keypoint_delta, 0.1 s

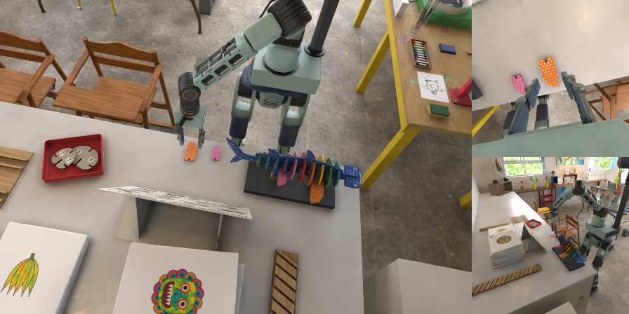R -78 1035 737, 0 100 0, -99 0 16, 56. Base. Camera 1100, 7 83 55, 100 -9 0

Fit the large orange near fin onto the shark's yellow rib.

R500502499 B500500500
